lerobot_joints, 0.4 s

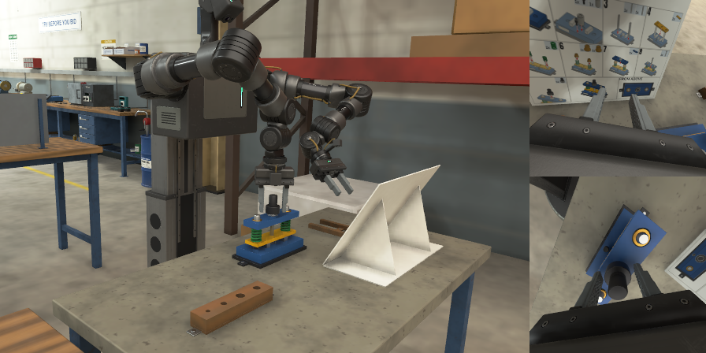R joints 103 10 -126 116 -54 -2 -123, 429 -113 143, 0 0 -100, 73 69 0, 55. L joints 84 30 -118 124 -23 -69 -52, 542 107 177, 77 -26 -58, -32 -95 0, 42. Torso joints 834. Camera 1187 -1156 506, -59 78 -21, 79 61 4
{"right_j1.pos": 102.7, "right_j2.pos": 10.4, "right_j3.pos": -125.8, "right_j4.pos": 115.7, "right_j5.pos": -54.5, "right_j6.pos": -2.1, "right_j7.pos": -122.9, "right_grip.pos": 50, "left_j1.pos": 84.3, "left_j2.pos": 29.8, "left_j3.pos": -118.3, "left_j4.pos": 123.8, "left_j5.pos": -22.8, "left_j6.pos": -68.9, "left_j7.pos": -51.9, "left_grip.pos": 38, "t1.pos": 833.5}

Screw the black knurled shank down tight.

{"right_j1.pos": 104.1, "right_j2.pos": 9.4, "right_j3.pos": -128.0, "right_j4.pos": 115.8, "right_j5.pos": -52.1, "right_j6.pos": -1.7, "right_j7.pos": -163.1, "right_grip.pos": 30, "left_j1.pos": 84.3, "left_j2.pos": 29.8, "left_j3.pos": -118.3, "left_j4.pos": 123.8, "left_j5.pos": -22.8, "left_j6.pos": -68.9, "left_j7.pos": -51.9, "left_grip.pos": 38, "t1.pos": 833.6}
